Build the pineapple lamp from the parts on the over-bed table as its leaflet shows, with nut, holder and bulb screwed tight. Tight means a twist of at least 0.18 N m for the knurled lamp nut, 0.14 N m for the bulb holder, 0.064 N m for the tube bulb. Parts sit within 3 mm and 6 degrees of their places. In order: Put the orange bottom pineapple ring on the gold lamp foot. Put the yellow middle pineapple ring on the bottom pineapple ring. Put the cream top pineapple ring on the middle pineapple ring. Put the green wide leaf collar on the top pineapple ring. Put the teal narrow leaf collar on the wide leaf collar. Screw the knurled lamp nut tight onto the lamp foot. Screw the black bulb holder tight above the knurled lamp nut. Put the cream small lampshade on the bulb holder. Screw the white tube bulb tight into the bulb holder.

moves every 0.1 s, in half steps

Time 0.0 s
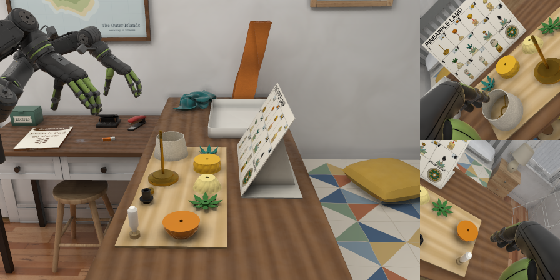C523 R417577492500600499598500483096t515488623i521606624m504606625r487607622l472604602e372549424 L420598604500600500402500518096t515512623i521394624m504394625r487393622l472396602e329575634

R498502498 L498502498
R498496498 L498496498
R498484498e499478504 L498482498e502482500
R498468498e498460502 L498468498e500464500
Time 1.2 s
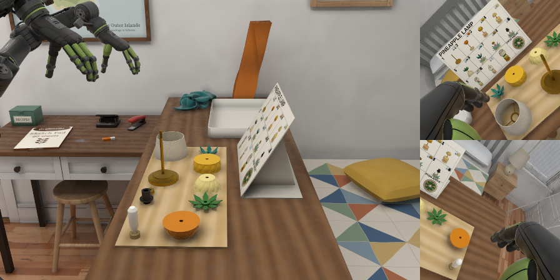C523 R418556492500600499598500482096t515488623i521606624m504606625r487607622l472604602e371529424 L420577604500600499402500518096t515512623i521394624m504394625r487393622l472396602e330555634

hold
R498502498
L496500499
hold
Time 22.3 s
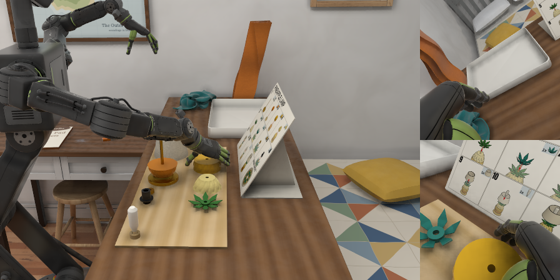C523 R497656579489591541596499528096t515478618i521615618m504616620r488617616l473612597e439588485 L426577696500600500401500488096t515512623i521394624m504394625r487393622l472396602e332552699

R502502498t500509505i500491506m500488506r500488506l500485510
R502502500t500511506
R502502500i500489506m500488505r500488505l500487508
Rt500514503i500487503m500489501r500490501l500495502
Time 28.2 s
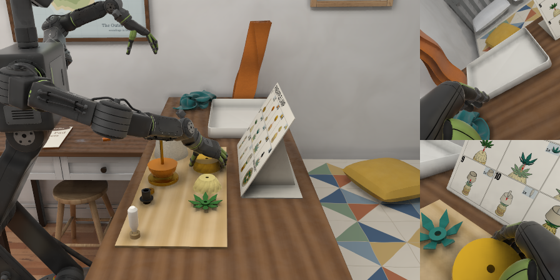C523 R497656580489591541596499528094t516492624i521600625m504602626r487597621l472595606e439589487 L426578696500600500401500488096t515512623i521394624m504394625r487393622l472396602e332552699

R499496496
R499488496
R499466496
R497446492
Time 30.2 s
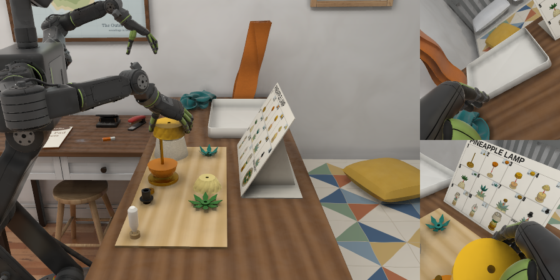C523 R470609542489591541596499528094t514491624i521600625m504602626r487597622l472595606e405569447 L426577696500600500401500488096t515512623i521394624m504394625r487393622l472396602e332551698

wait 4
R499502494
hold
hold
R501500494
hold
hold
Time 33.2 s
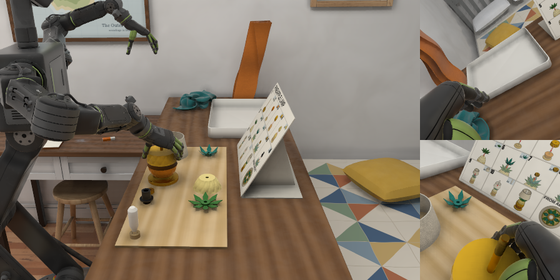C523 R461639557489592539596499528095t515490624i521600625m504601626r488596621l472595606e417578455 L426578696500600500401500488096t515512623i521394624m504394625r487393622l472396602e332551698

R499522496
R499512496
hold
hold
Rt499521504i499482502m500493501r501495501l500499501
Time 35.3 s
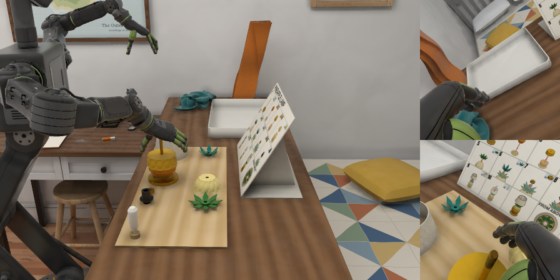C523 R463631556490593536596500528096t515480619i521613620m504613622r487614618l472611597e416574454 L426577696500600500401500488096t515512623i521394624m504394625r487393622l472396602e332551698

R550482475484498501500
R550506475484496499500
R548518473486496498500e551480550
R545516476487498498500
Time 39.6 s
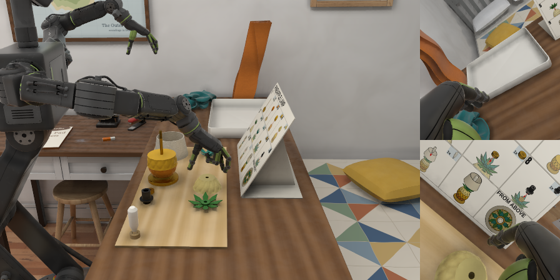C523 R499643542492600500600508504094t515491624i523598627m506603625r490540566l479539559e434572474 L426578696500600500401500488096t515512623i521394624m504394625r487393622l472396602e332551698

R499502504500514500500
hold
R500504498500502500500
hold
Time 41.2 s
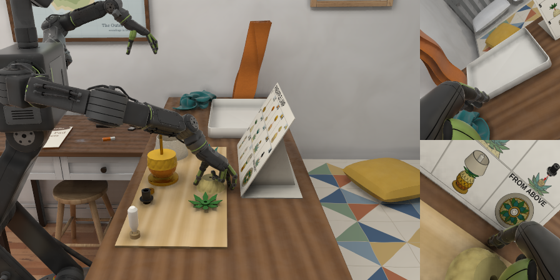C523 R504659543492600500600508497096t515487623i523598627m506603625r490540566l479539559e439580482 L426577696500600500401500488096t515512623i521394624m504394625r487393622l472396602e332551698

R501514496t501506502
hold
Rt500504501i501505498m500502500
R499512496i501506498m500503501
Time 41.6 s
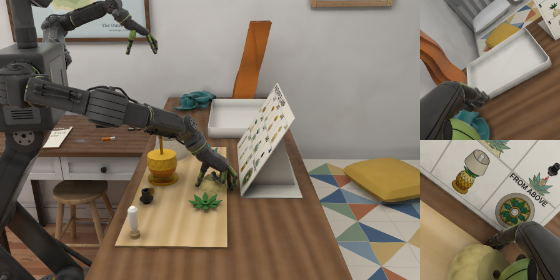C523 R505659543493600500600507497094t515490624i523598627m506601625r490540566l479539559e439580482 L426577696501600500401501488096t515512623i521394624m504394625r487393622l472396602e332551698

Rt500504501i501507498
Ri500507497
R497510496i500504499m500504501
R499504496i500501500m500505501
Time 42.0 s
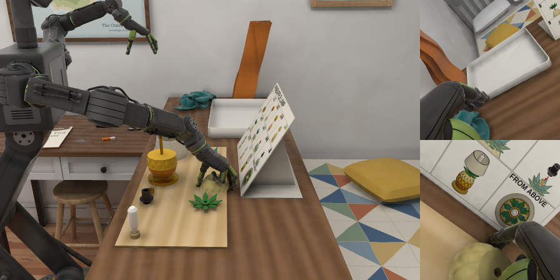C523 R505659543494600500600506497094t515493624i524603625m506601625r490540566l479539559e439580482 L426577696501600500401501488096t515512623i521394624m504394625r487393622l472396602e332551698

R499494496t500501500i501500500
R499470496i500499500
R499442496t500499500m500500499
R497418496t500498499m500498499
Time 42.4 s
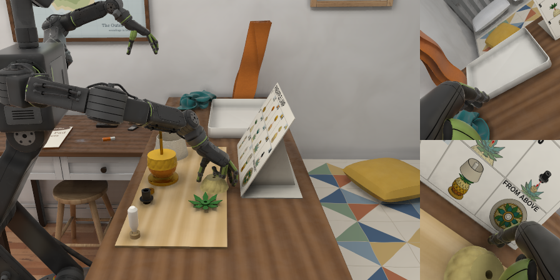C523 R505653543492600500600508497094t515493624i524599626m506605626r490540566l479539559e438577480 L426578696500600500401500488096t515512623i521394624m504394625r487393622l472396602e332551698

R495412497t500498500
R496432499
R497464496t500499500m500499500
R497500496
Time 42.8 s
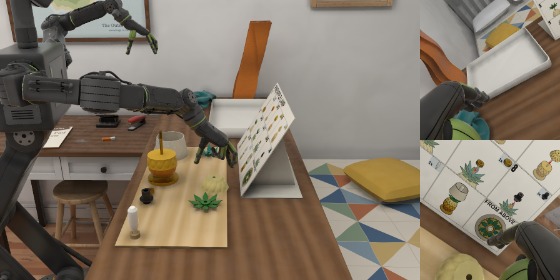C523 R504638542492600500600508497094t515491624i523598627m506603625r490540566l479539559e436570478 L426577696500600500401500488096t515512623i521394624m504394625r487393622l472396602e332551698

R497524496
R496532499
R496524499
R498514498
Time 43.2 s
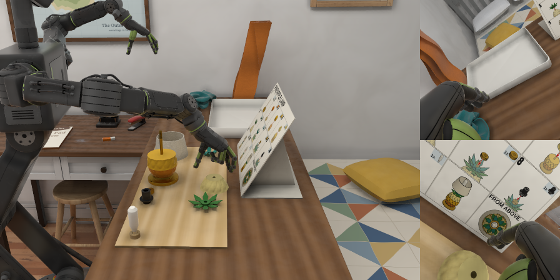C523 R503643542492600500600508497094t515491624i523598627m506603625r490540566l479539559e437572478 L426578696500600500401500488096t515512623i521394624m504394625r487393622l472396602e332551698

hold
hold
hold
R504510497
R506518497
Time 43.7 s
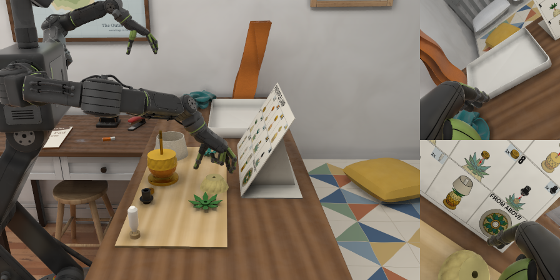C523 R504644543492600500600508497094t515491624i523598627m506603625r490540566l479539559e437573478 L426577696500600500401500488096t515512623i521394624m504394625r487393622l472396602e332551698

R504534499
R502548500
R502554498
R502552498
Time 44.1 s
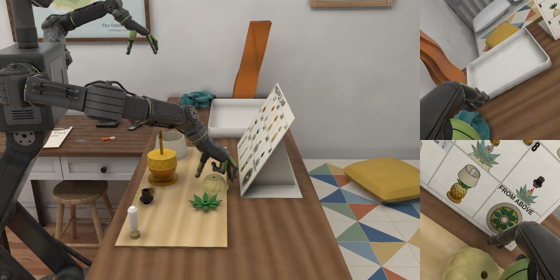C523 R505653543492600500600508497094t515491624i523598627m506603625r490540566l479539559e438577480 L426578696500600500401500488096t515512623i521394624m504394625r487393622l472396602e332551698

R502542498
R500534498
R500524498
R500514498
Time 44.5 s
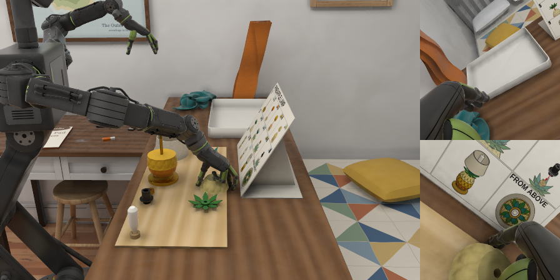C523 R505659543492600500600508497094t515491624i523598627m506602625r490540566l479539559e439581482 L426577696500600500401500488096t515512623i521394624m504394625r487393622l472396602e332551698

R497512496
Ri500505499m501501501
Ri500506498
Rm501502501
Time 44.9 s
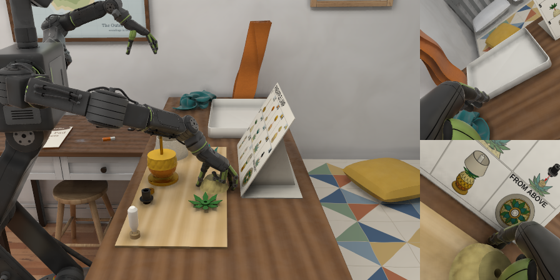C523 R505659543494600500600506497095t515491624i523602626m506602625r490540566l479539559e439581482 L426577696501600500401501488096t515512623i521394624m504394625r487393622l472396602e332551698

R497510496i500502500
R497504496
R497494496i500499500
R499472496m501502500
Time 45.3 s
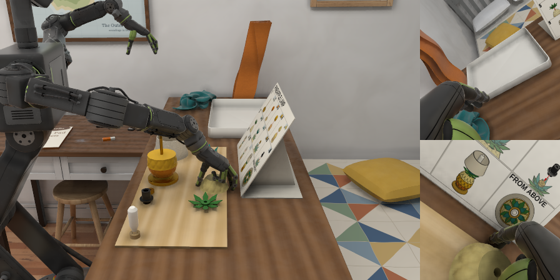C523 R505659543493600500600507497096t515491624i523602626m507603626r490540566l479539559e438581482 L426578696500600500401500488096t515512623i521394624m504394625r487393622l472396602e332551698

R500444498e512458520
R498420498m500499500e511448518
R497410496e510444521
R499428496
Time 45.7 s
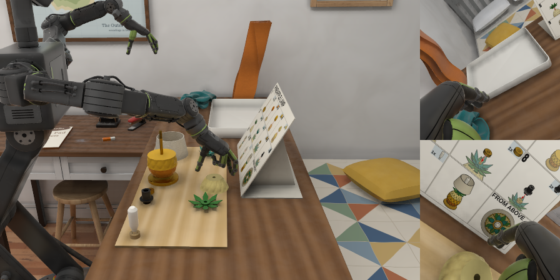C523 R505643543493600500600507497094t515491624i523599626m507603626r490540566l479539559e437572479 L426577696500600500401500488096t515512623i521394624m504394625r487393622l472396602e332551698

R497462496
R500494498
R499522496
R499532496
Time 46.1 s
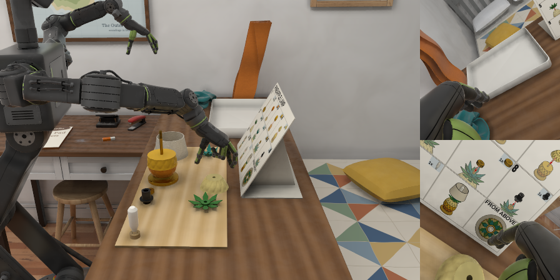C523 R504640543492600500600508497094t515491624i523599626m507603626r490540566l479539559e437570478 L426577696500600500401500488096t515512623i521394624m504394625r487393622l472396602e332552698

R500526498
R500516498
hold
hold
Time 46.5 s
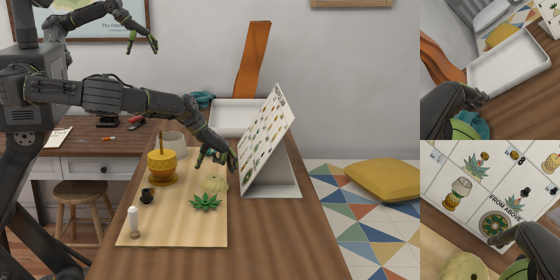C523 R504643543492600500600508497094t515491624i523599626m507603626r490540566l479539559e437572479 L426577696500600500401500488096t515512623i521394624m504394625r487393622l472396602e332552698

hold
R500508498
R500518498
R500534498
R500548498
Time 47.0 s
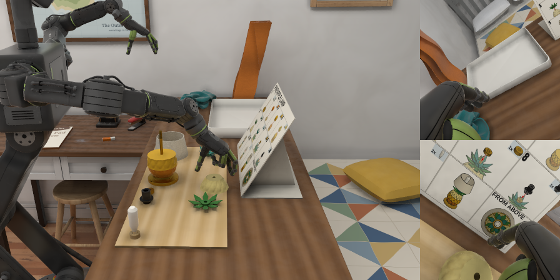C523 R505647543492600500600508497094t515491624i523599626m507603626r490540566l479539559e438574480 L426577696500600500401500488096t515512623i521394624m504394625r487393622l472396602e332552698

R500556498
R500552498
R500542498
R500532498
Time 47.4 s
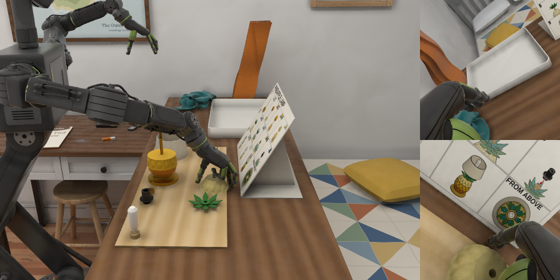C523 R505657543492600500600508497094t515491624i523599626m507603626r490540566l479539559e439579482 L426578696500600500401500488096t515512623i521394624m504394625r487393622l472396602e332552698

R500522498
R499516496
hold
Rm500501500
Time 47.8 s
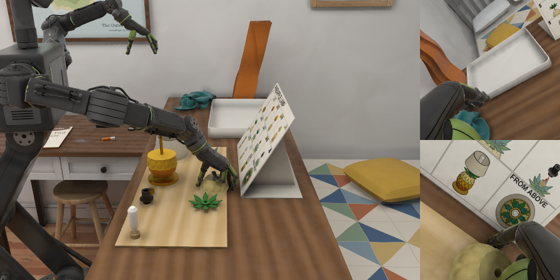C523 R505659543493600500600507497094t515491624i523599626m507602625r490540566l479539559e439580482 L426577696501600500401501488096t515512623i521394624m504394625r487393622l472396602e332552698

hold
hold
R497504496m499502500
R497494496
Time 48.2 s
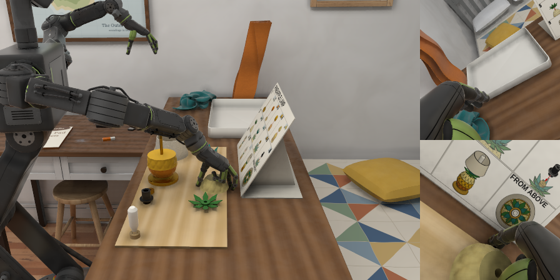C523 R505659543493600500600507497094t515491624i523599626m506602625r490540566l479539559e439580482 L426578696500600500401500488096t515512623i521394624m504394625r487393622l472396602e332552698

R497470496
R499444496
R497422496m501500500
R497412496m501499500
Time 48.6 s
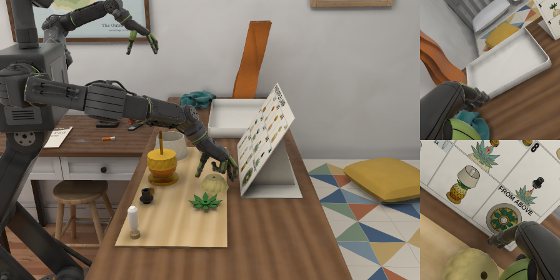C523 R505648543492600500600508497095t515491624i523599626m506604625r490540566l479539559e438575480 L426578696500600500401500488096t515512623i521394624m504394625r487393622l472396602e332552698

R500428498
R500460498
R499498496
R501522496
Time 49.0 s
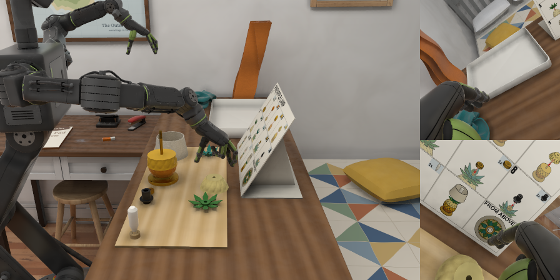C523 R504638543492600500600508497094t515491624i523599626m507603625r490540566l479539559e437570478 L426577696500600500401500488096t515512623i521394624m504394625r487393622l472396602e332552698

R501532496
R500526498
R498516498
hold
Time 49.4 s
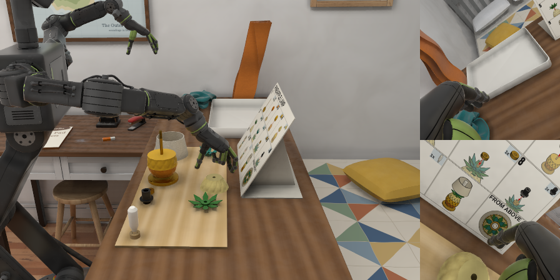C523 R504643543492600500600508497094t515491624i523599626m507603625r490540566l479539559e437572479 L426578696500600500401500488096t515512623i521394624m504394625r487393622l472396602e332552698

hold
R500508498
R500518498
R500536498
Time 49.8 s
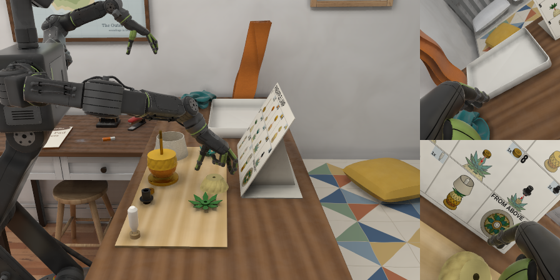C523 R505645543492600500600508497094t515491624i523599626m507603625r490540566l479539559e437573479 L426577696500600500401500488096t515512623i521394624m504394625r487393622l472396602e332552698

R499550496
R500554498
R502552498
R502542498
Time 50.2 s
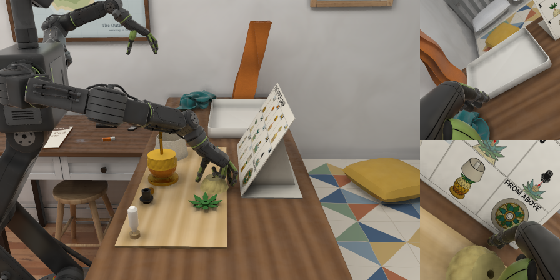C523 R505656543492600500600508497094t515491624i523599626m507603625r490540566l479539559e438579481 L426578696500600500401500488096t515512623i521394624m504394625r487393622l472396602e332552698

R500532498e517504540
R500522498
R499516496
R499512496
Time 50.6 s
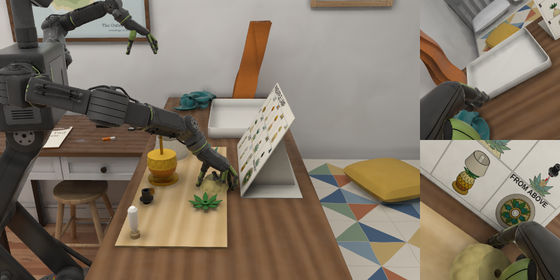C523 R505659543493600500600507497094t515491624i523599626m507602625r490540566l479539559e439580483 L426577696500600500401500488096t515512623i521394624m504394625r487393622l472396602e332551698

Rm500501501
Ri501505498
Ri501506498m500502501
R497510496i501505498
R497504496i500504499m500503501
R497494496
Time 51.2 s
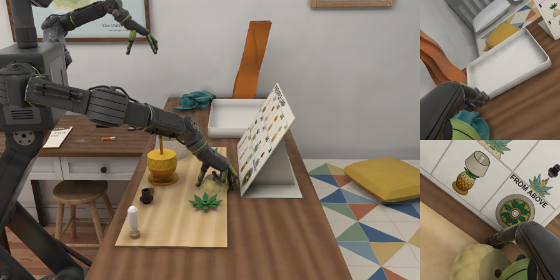C523 R505659543493600500600507497095t515491624i524600626m506602625r490540566l479539559e439580483 L426577696501600500401500488096t515512623i521394624m504394625r487393622l472396602e332551698

R499472496m500503500
R499444496i500501500m500501500
R497420496m500499500
R497410496
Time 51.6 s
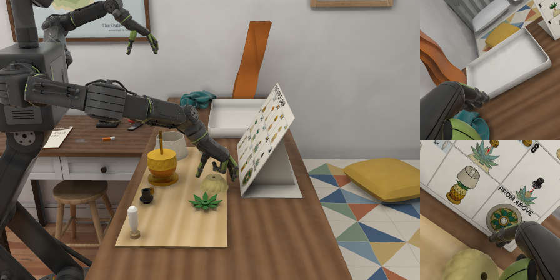C523 R505648543492600500600508497096t515491624i524603625m506604626r490540566l479539559e438574480 L426578696500600500401500488096t515512623i521394624m504394625r487393622l472396602e332551698

R500428498
R500460498
R499498496
R499522496
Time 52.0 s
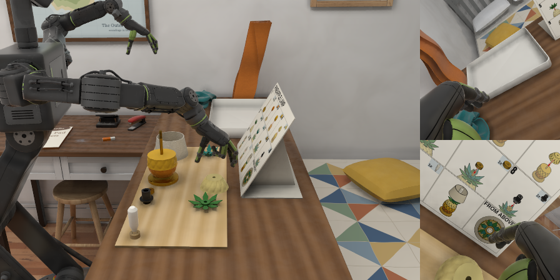C523 R505638543492600500600508497096t515491624i524603625m506603626r490540566l479539559e437570478 L426577696500600500401500488096t515512623i521394624m504394625r487393622l472396602e332551698

R499532496
R498526498
R498516498
hold
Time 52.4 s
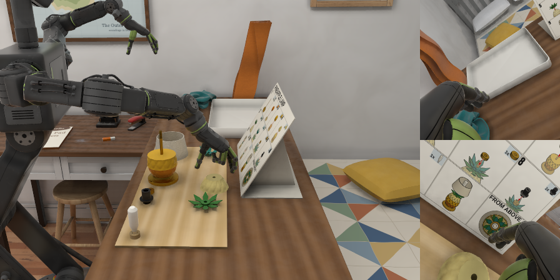C523 R504643543492600500600508497096t515491624i524603625m506603626r490540566l479539559e437572479 L426577696500600500401500488096t515512623i521394624m504394625r487393622l472396602e332551698

hold
R500510498
R500520498
R499536496
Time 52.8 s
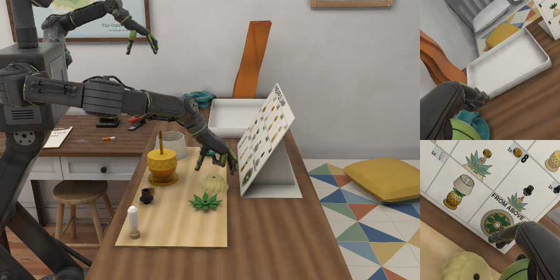C523 R505646543492600500600508497096t515491624i524603625m506603626r490540566l479539559e437573479 L426577696500600500401500488096t515512623i521394624m504394625r487393622l472396602e332551698

R499548496
R502554498
R500550500
R500540498
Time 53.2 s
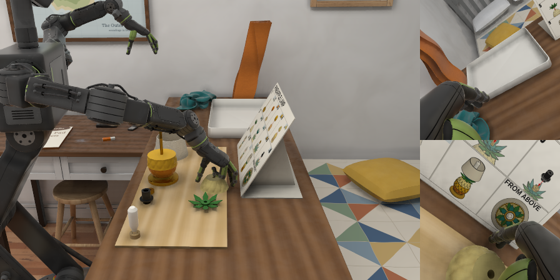C523 R505656543492600500600508497096t515491624i524603625m506603626r490540566l479539559e438578481 L426578696500600500401500488096t515512623i521394624m504394625r487393622l472396602e332551698

R500532498
R502522498
R499514496
Rm500501500
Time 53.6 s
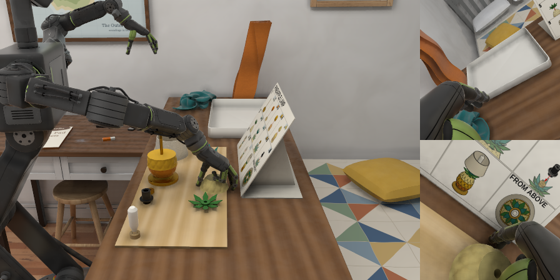C523 R505659543493600500600507497096t515491624i524603625m506602625r490540566l479539559e439581482 L426577696501600500401500488096t515512623i521394624m504394625r487393622l472396602e332551698

hold
R499510496m500501500
hold
Rt500501500i500495500m500494500
Ri500489500m500488500
